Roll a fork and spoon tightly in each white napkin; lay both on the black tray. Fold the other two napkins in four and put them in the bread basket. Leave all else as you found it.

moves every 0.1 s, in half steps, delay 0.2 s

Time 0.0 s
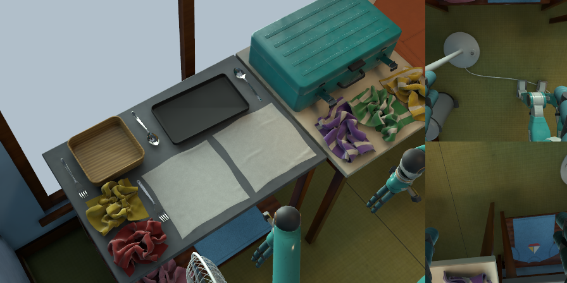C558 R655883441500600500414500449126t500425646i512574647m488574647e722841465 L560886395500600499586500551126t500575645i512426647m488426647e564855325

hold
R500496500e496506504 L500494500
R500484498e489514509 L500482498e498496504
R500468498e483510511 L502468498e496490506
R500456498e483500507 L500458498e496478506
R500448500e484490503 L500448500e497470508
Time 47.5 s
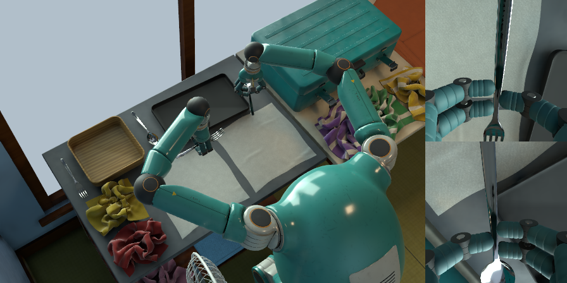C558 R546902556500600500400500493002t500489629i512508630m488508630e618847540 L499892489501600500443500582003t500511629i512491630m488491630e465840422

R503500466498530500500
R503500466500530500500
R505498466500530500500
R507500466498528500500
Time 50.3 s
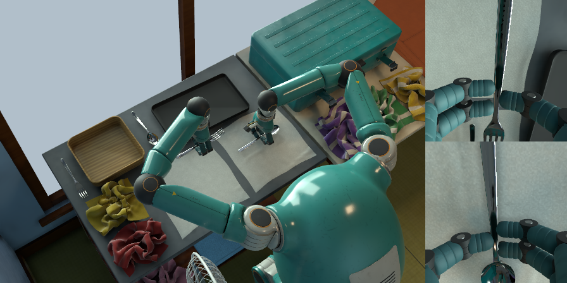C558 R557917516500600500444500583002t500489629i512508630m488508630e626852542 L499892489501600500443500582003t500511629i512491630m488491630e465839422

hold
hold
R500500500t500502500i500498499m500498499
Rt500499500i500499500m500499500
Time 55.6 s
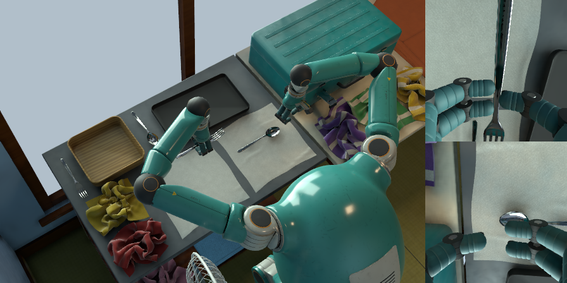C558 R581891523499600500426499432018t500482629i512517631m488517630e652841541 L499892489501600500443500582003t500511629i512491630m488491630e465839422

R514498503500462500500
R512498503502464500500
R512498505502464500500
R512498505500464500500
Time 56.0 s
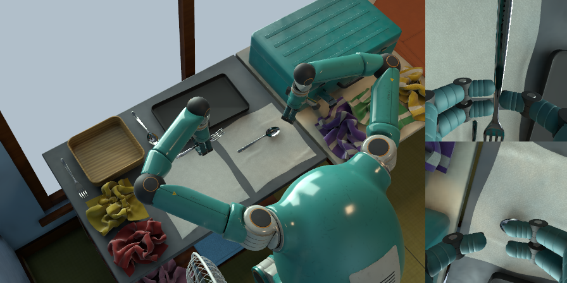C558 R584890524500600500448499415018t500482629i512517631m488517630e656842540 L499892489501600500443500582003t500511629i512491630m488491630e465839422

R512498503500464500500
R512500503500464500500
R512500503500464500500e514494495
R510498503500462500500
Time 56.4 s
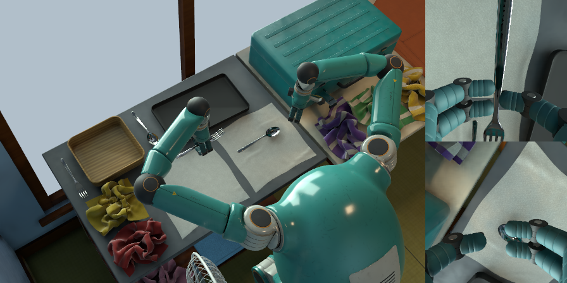C558 R586890525499600500473500404018t500482629i512517631m488517630e658842540 L499892489501600500443500582003t500511629i512491630m488491630e465839422

R510498503500462500500
R510498503500464500500
R510500503500464500500
R508500503500464500500
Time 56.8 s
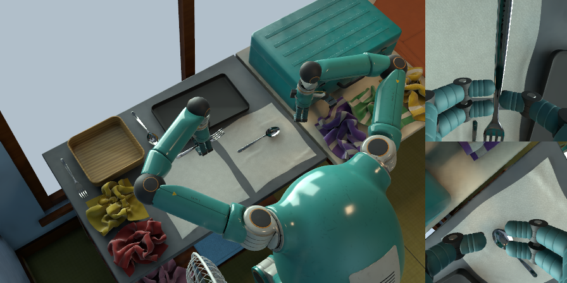C558 R589890525499600500500500400018t500482629i512517631m488517630e661841539 L499892489501600500443500582003t500511629i512491630m488491630e465839422

R508500503500464500500
R508500503500464500500
R508500503500462500500
R508498501502464500500
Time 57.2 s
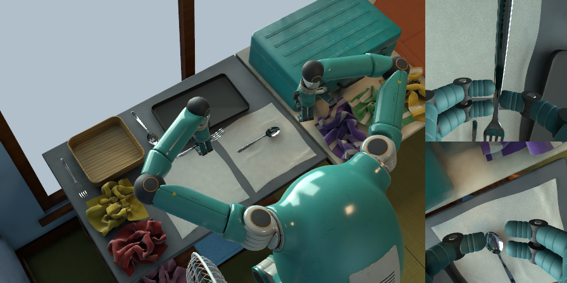C558 R590890526499600499527500404018t500482629i512517631m488517630e663842539 L499892489501600500443500582003t500511629i512491630m488491630e465839422

R506500500502472500500
R504500500500480500500
R502500500500488500500
R500500500500496500500
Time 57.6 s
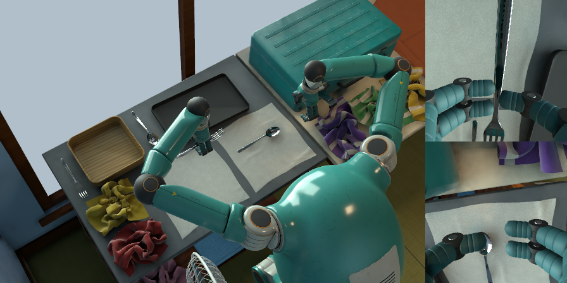C558 R592889526500600500550500414018t500482629i512517631m488517630e664843538 L499892489501600500443500582003t500511629i512491630m488491630e465839422

R500500500
hold
L504500502
L517500507
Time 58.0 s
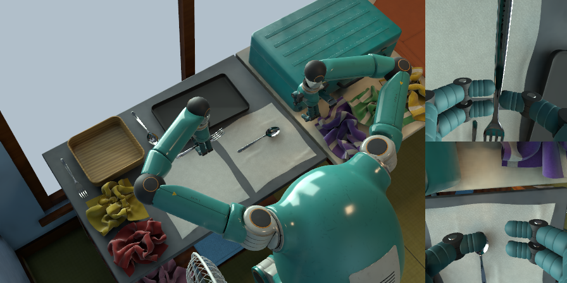C558 R592889526500600500555500416018t500482629i512517631m488517630e665843538 L499892489501600500443500582003t500511629i512491630m488491630e465839422

L537500515
L554502522
L566506529500502500500
L570508531
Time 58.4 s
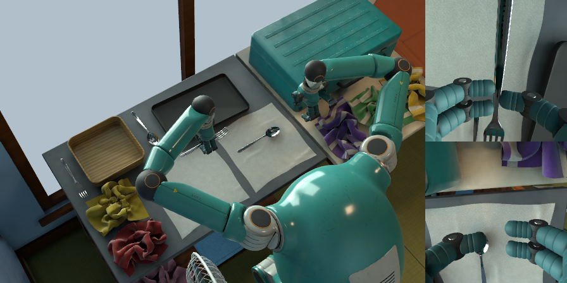C558 R592889526500600500555500416018t500482629i512517631m488517630e665843538 L504892491501600500443500582003t500511629i512491630m488491630e466840425

L570510531
L568512529
L566514529500502500500
L564514531
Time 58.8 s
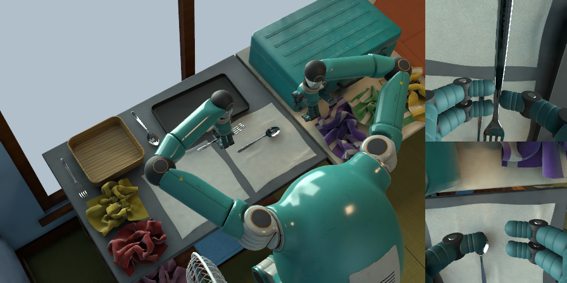C558 R592889526500600500555500416018t500482629i512517631m488517630e665843538 L519894498501600500444500583003t500511629i512491630m488491630e471841438

L564516531
L564518531
L562520529502502500500
L562524529
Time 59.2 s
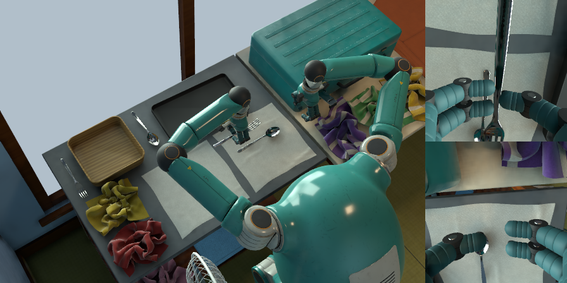C558 R592889526500600500555500416018t500482629i512517631m488517630e665843538 L533897504500600500445501583003t500511629i512491630m488491630e479843450

L560528531
L558532531
L554536528
L542534521
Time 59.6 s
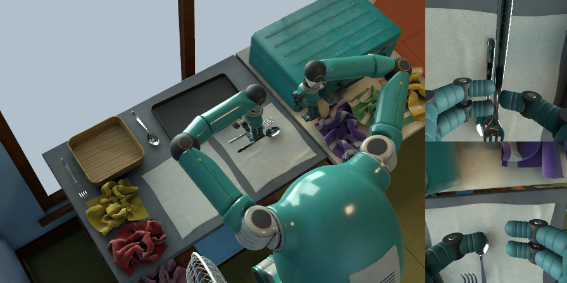C558 R592889526500600500555500416018t500482629i512517631m488517630e665843538 L546903511500600500445500584003t500511629i512491630m488491630e488846460

L531526516
L515514509
L506504502500500500500
Lt500496498m500505497
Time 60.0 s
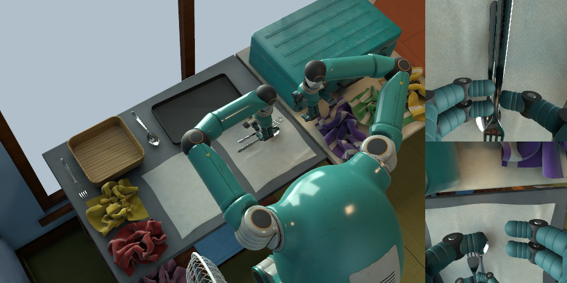C558 R592889526500600500555500416018t500482629i512517631m488517630e665843538 L554909515500600500445500584003t500511629i512491630m488491630e496850467

hold
L500500498
L502506498
L504512496
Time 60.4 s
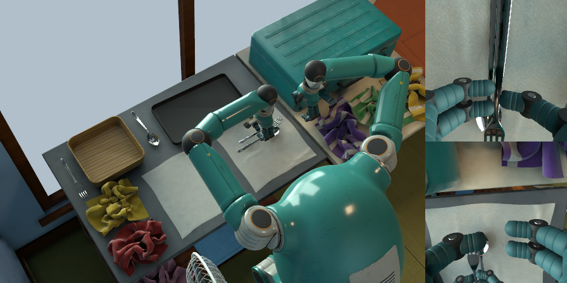C558 R592889526500600500555500416018t500482629i512517631m488517630e665843538 L555909515500600500445500584003t500511629i512491630m488491630e497850467

L506516496
L506516496
L506516496e504500502
L506514496
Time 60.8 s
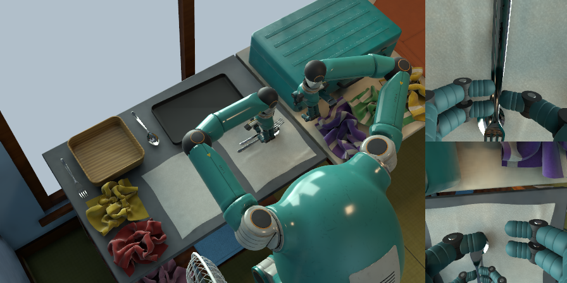C558 R592889526500600500555500416018t500482629i512517631m488517630e665843538 L556912514500600500445500584003t500511629i512491630m488491630e497851467

hold
hold
L500500500
hold
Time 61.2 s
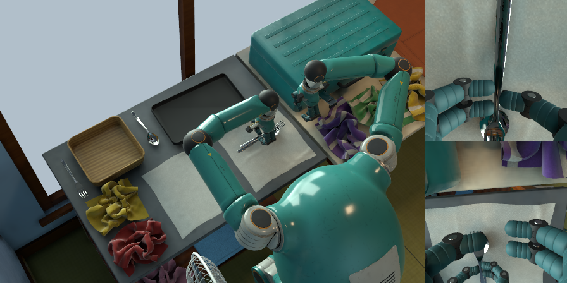C558 R592889526500600500555500416018t500482629i512517631m488517630e665843538 L557914514500600500445500584003t500511629i512491630m488491630e498851467

hold
L500502500
L500504500
L500506500
L502506500
L502506500
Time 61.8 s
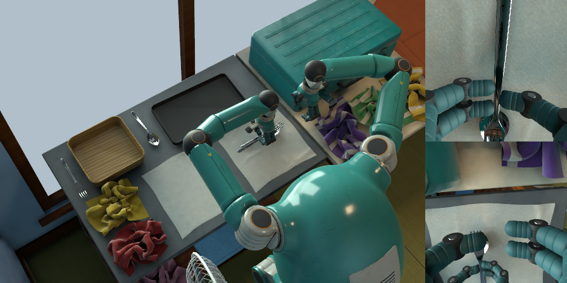C558 R592889526500600500555500416018t500482629i512517631m488517630e665843538 L557915514500600500445500584003t500511629i512491630m488491630e498852467

L500506500
L500506500
L500506500
L500506502
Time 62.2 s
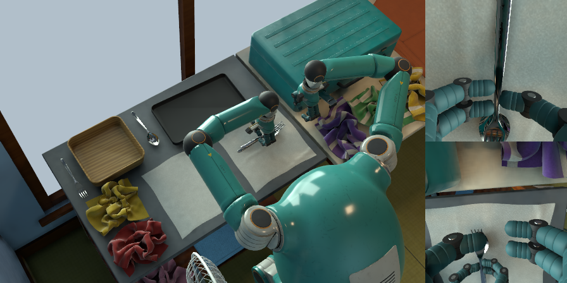C558 R592889526500600500555500416018t500482629i512517631m488517630e665843538 L557916514500600500445500584003t500511629i512491630m488491630e498853468

L500506502
L500506500
L500506500
L500504500
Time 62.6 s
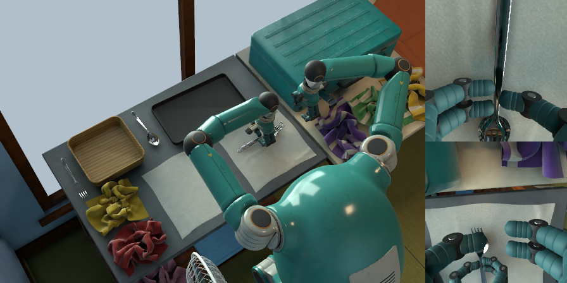C558 R592889526500600500555500416018t500482629i512517631m488517630e665843538 L557918514500600500445500584003t500511629i512491630m488492630e498853468

hold
hold
hold
Lt500498499i500502499m500502499
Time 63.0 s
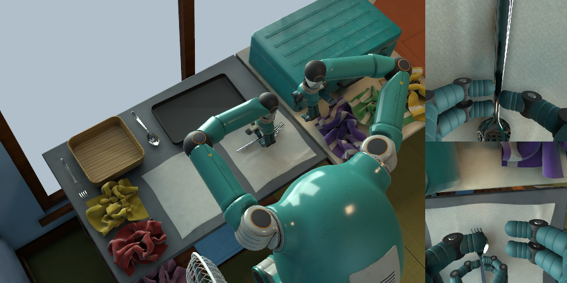C558 R592889526500600500555500416018t500482629i512517631m488517630e665843538 L557918514500600500445500584003t500511629i512491630m488492630e498854468

Lt500500501i500501500m500501500
Lt500502500i500498500m500498500
Lt500503500i500497500m500497500
Lt500504499i500496499m500496499
Lt500507500i500493500m500493500
Lt500505500m500493500
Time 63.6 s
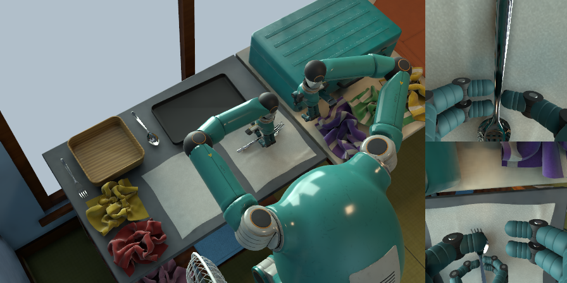C558 R592889526500600500555500416018t500482629i512517631m488517630e665843538 L557918514500600500445500584007t500514630i512489631m488490630e498854468

Lt500503500m500495501
hold
hold
Lm500499500
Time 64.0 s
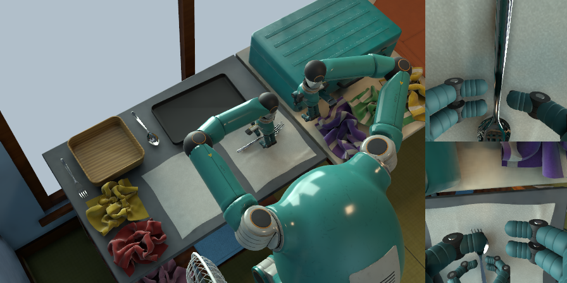C558 R592889526500600500555500416018t500482629i512517631m488517630e665843538 L557918514500600500445500584019t500519629i512483631m488483630e498854468

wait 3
L500478498
L500454498
L494440500
L484438501
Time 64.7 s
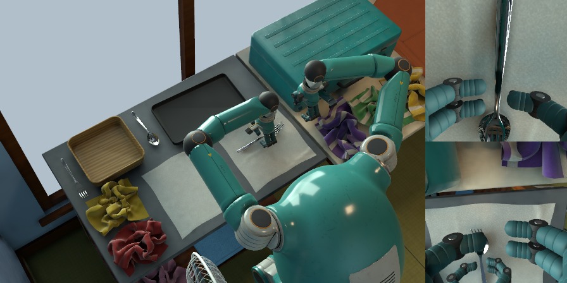C558 R592889526500600500555500416018t500482629i512517631m488517630e665843538 L557915514500600500445500584020t500519629i512482631m488482630e498853468

L458444503
L435454505
L429468505
L441480505
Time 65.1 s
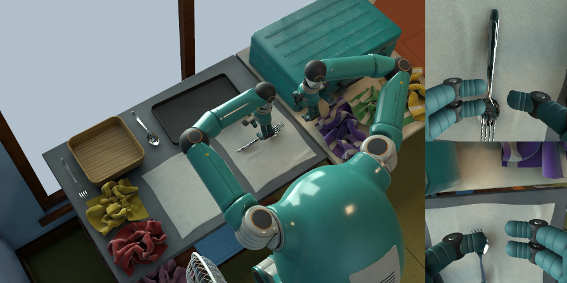C558 R592889526500600500555500416018t500482629i512517631m488517630e665843538 L551903514500600500445500584020t500519629i512482631m488482630e495846465

L466492503
hold
hold
hold
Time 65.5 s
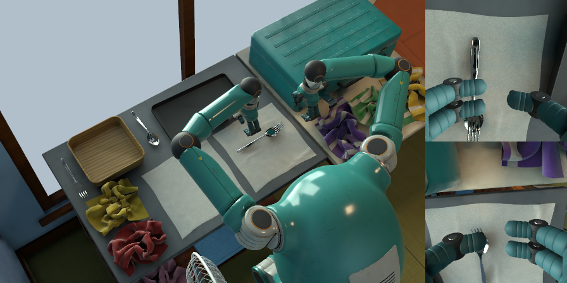C558 R592889526500600500555500416018t500482629i512517631m488517630e665843538 L540899515500600500445500584020t500519629i512482631m488482630e489844461

Lt500502503i500497502m500498503
Lt500512511i500486511m500486511
Lt500533518i500466517m500466517
Lt500545514i500456514m500456514
Lt500541506i500461506m500461506
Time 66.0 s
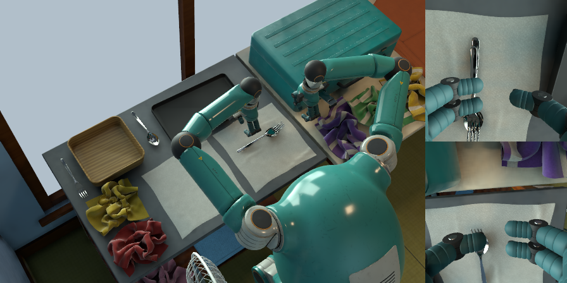C558 R592889526500600500555500416018t500482629i512517631m488517630e665843538 L540899515500600500445500584033t500526636i512475637m488475637e489844461

Lt500525500
Lt500514498i500486498m500486498
hold
Li500495499
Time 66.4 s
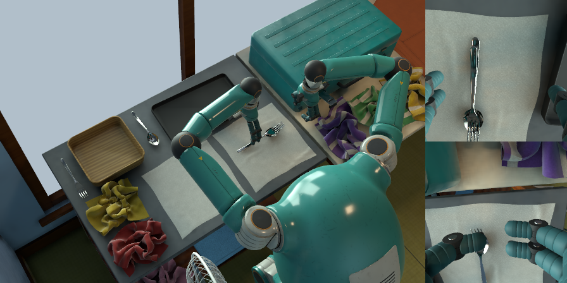C558 R592889526500600500555500416018t500482629i512517631m488517630e665843538 L540899515500600500445500584121t500571647i512432648m488432648e489844461

Rt500498503i500502502m500502502
Rt500488511i500514511m500514511
Rt500469518i500535518m500535518
Rt500454515i500545515m500545515
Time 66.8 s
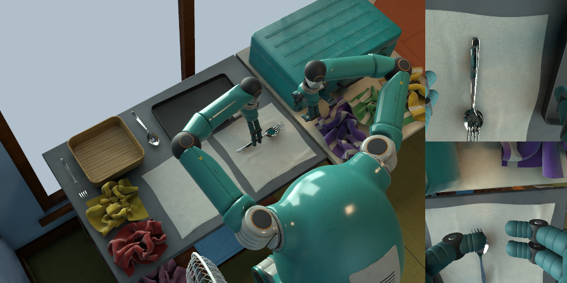C558 R592889526500600500555500416020t500481630i512518632m488518631e665843538 L541899515500600500445500584126t500575646i512426647m488426646e489844461

Rt500455506i500540506m500540506
Rt500473500
Rt500486497i500515497m500514497
hold
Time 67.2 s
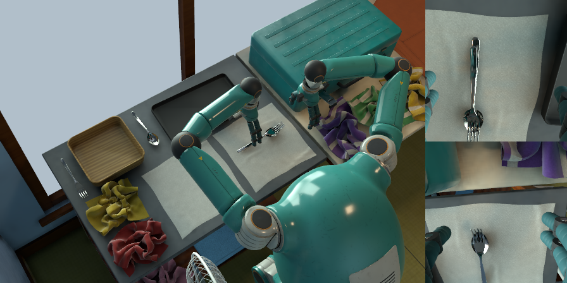C558 R592889526500600500555500416113t500433648i512563649m488564649e665843538 L541899515500600500445500584126t500575646i512426646m488426646e489844461

Ri500505499m500505499
hold
R494502500t500511500i500491500m500491500 L496500500t500491500i500509500m500509500
R486502495t500513500i500488500m500487500 L492500501t500488500i500512500m500513500
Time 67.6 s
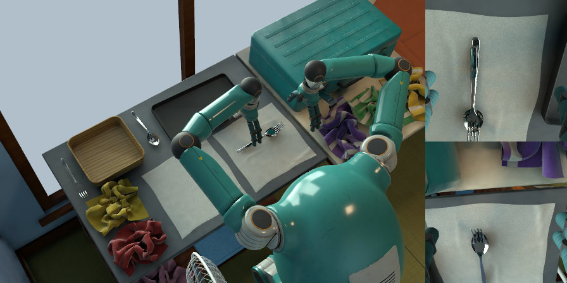C558 R592889526500600500555500416126t500425645i512574647m488574646e665843538 L541899515500600500445500584126t500575646i512426646m488426646e489844461

R477504490t500512500i500489500m500488500 L486502503i500512500m500512500
R469506490t500508500i500490500m500489500 L482502505t500491499i500511499m500511499
R463508489t500506500i500489500m500488500e459504511 L480502504t500493500i500511500m500512500
R463510491t500506500i500489500m500488500e457502509 L480502504t500494500i500511500m500512500
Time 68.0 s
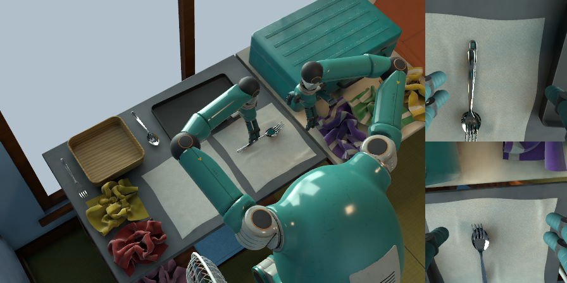C558 R590890525500600500555500416108t500437646i512563647m488562647e661843539 L539900515500600500445500584110t500565646i512437647m488438647e488844460

R464510493t500506500i500489500m500488500 L480502504500498500500t500494500i500512500m500513500
R466510495t500506500i500489500m500488500 L482502505t500493500i500512500m500512500
R468508500t500507500i500489500m500488500 L485502507t500492500i500512500m500512500
R472508502500498500500t500508500i500489500m500488500 L487502507t500492500i500512500m500512500
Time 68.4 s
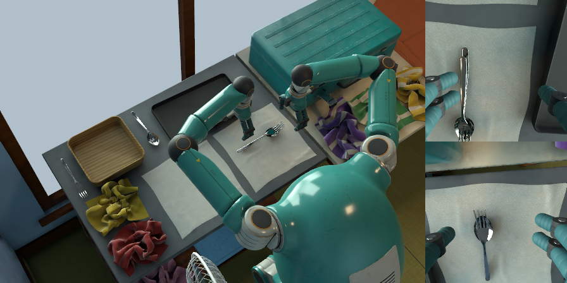C558 R581892523500600500555500416086t500445646i512549647m488547647e653845541 L534900516500600500444500583086t500556646i512452647m488453647e487845459

R478510504t500509500i500488500m500488500 L489502507t500491500i500512500m500512500
R481510509t500509500i500488500m500488500 L491502507t500491500i500512500m500512500
R483512511t500509500i500488500m500488500 L493504508t500491500i500512500m500512500
R485512513t500509500i500488500m500495500 L495504508t500491500i500506500m500505500
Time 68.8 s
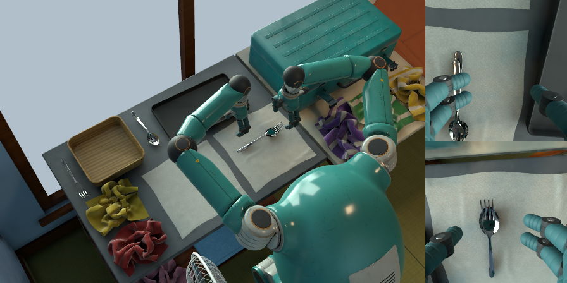C558 R575894524500600499556500417063t500454646i512536647m488534647e646847542 L531901518500600500444500583063t500546646i512465647m488467647e486845458

R485512515t500511500i500494500m500495500 L495504508t500488500i500505500m500505500
R484510519t500512500i500495500m500497500 L495504508t500488500i500504500
R483512519i500499500m500499500 L496506506t500487500
R483512519t500503499i500495499m500495499 L496506506t500497499i500504499m500504499
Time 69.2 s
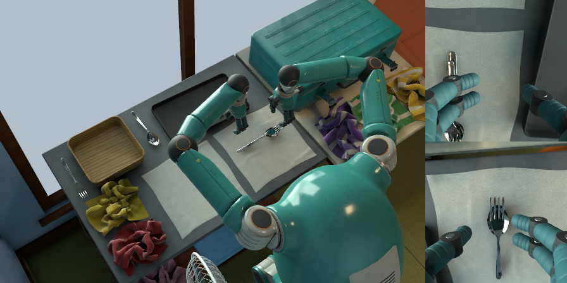C558 R572897527500600499555500417042t500466646i512525647m488525647e644848543 L530901520500600500444500583043t500535646i512474647m488475647e487845459

R482512521t500504500i500499500m500499500 L495506508t500496499i500501500m500501500
R482512525t500504499i500498499m500498499 L497506508t500497499i500502500m500502500
R482514525t500507498i500497499m500497499 L498506506t500493498i500504499m500503499
R482514527t500502500i500501500m500501500 L496506506t500499500i500501500m500501500
